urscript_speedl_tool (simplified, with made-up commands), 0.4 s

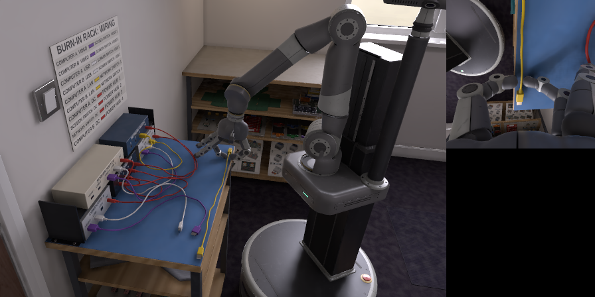R 41 754 1155, -10 99 2, -98 -11 16, 9, tips 0 -18 156, 30 118 163, 0 15 160, -30 124 157. Base. Camera 756, 1 52 85, 100 -3 0

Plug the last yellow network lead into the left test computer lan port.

speedl(in_tool([0.000, 0.000, 0.000, 0.00, 0.00, 0.00]), a=5)
rq_move(255)
set_thumb([0.000, 0.003, -0.002])
set_index([0.000, 0.000, 0.000])
set_middle([0.000, -0.012, 0.000])
set_ring([0.000, 0.000, 0.000])
set_base([0.000, 0.000, 0.000])
